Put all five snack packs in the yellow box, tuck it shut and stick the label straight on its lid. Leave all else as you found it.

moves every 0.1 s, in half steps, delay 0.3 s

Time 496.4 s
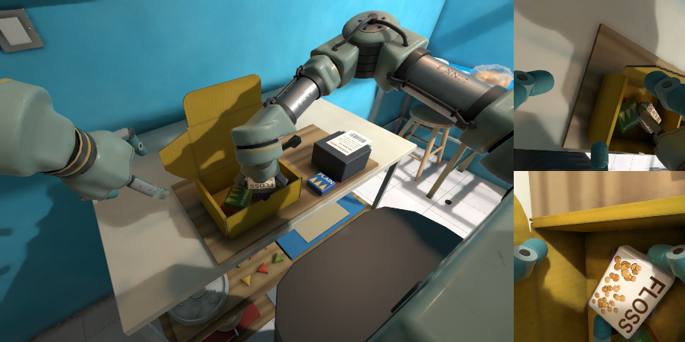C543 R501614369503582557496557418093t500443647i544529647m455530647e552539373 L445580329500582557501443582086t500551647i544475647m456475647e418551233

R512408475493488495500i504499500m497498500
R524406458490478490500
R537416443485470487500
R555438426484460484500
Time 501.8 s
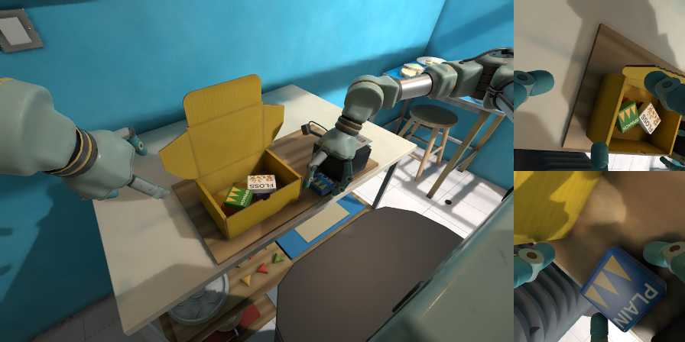C543 R538622366462588472571547553082t500452647i542524647m457525647e630559383 L445579329500582557501443582086t500551647i544475647m456475647e418551233

Rt500506499i491495498m509495498
Rt500506498i489495497m510495497
R499494497t500505499m510496498
R499488497t500497501i498502500m502501500
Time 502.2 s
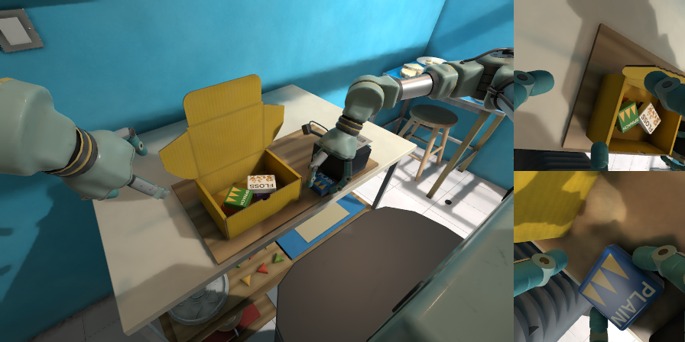C543 R539622367462588472571547553062t500462646i535519647m465519646e631559383 L445579329500582557501443582086t500551647i544475647m456475647e418551233

R501470498m502502501
R504452501500502500500i498503501m503502501
R503428499500506500500
R497412498500512500500m504500500
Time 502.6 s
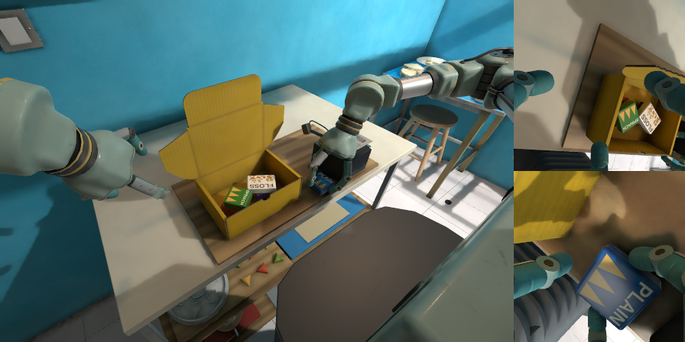C543 R539620367463588472571547553061t500463646i534519646m465519646e631558383 L445580329500582557501443582086t500551647i544475647m456475647e418551233

R481398492501520498500m505500499
R467398485502528497500i496499499
R446404473504536498500i495499499m505499499
R430418467504540498500i494498499
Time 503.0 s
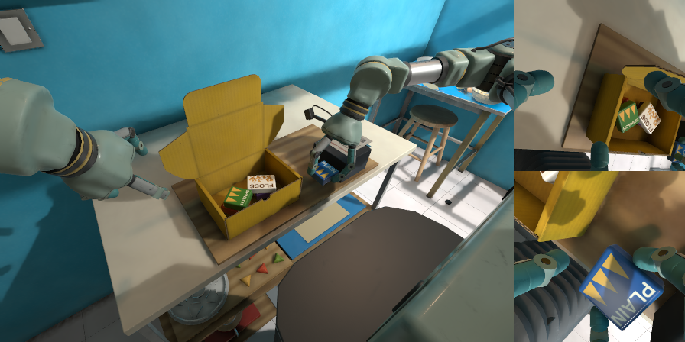C543 R538607367461589475574546548063t500462646i535521647m465520647e631553382 L445579329500582557501443582086t500551647i544475647m456475647e418551233

R419434459503542499500m505498499
R413450458502544501500i494498499e403450514
R409466455501544506500i494498499m506498499
R406482457500544507500i493498498
